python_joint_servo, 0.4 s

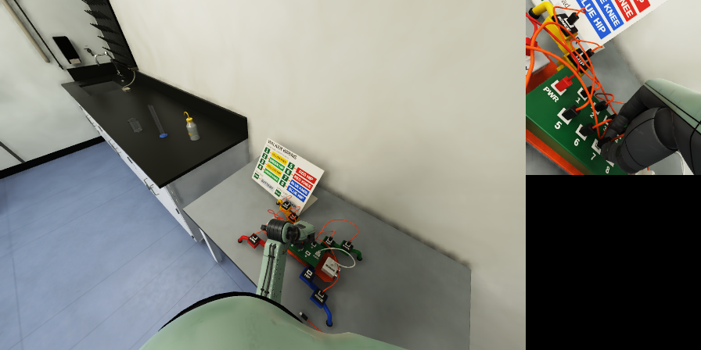R joints 37 -2 123 -30 -93 13, 350 -332 111, -28 -13 -95, 42 -91 0, 0, tips 20 45 148, 24 68 150, 8 53 77, -14 50 68. Torso joints 685. Base. Head -24 44. Camera 105 -33 869, 66 -29 -69, -40 -92 0
arm.servo_j([0.641, -0.039, 2.155, -0.529, -1.616, 0.230])
arm.gripper.move(0.000)
arm.move_thumb(0.020, 0.045, 0.148)
arm.move_index(0.024, 0.068, 0.150)
arm.move_middle(0.008, 0.053, 0.077)
arm.move_ring(-0.014, 0.050, 0.068)
torso.move(0.685)
base.move(0.000, 0.000, 0.000)
head.move(-0.415, 0.767)

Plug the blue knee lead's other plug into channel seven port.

arm.servo_j([0.640, -0.048, 2.164, -0.528, -1.615, 0.229])
arm.move_thumb(0.022, 0.065, 0.141)
arm.move_index(0.026, 0.048, 0.142)
arm.move_middle(0.008, 0.054, 0.076)
arm.move_ring(-0.014, 0.051, 0.067)
